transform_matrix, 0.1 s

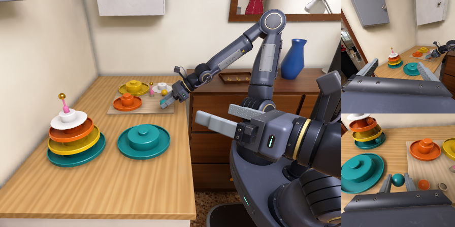R 438 -334 80, 80 0 -60, 0 -100 0, 35. L 355 177 327, 67 -74 -7, -72 -63 -28, 110. Base. Camera 476 495 526, -7 -85 -52, -100 9 -1
right matrix: 0.602 0.001 0.799 0.438 0.004 -1.000 -0.002 -0.334 0.799 0.005 -0.602 0.080; gripper: 0.035
left matrix: -0.162 -0.723 0.672 0.355 -0.239 -0.632 -0.737 0.177 0.957 -0.280 -0.070 0.327; gripper: 0.110
base: 0.000 0.000 0.000

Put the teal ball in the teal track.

right matrix: 0.597 0.015 0.802 0.439 0.009 -1.000 0.011 -0.316 0.802 0.001 -0.597 0.080; gripper: 0.031
left matrix: -0.162 -0.723 0.672 0.355 -0.238 -0.632 -0.738 0.178 0.958 -0.280 -0.070 0.326
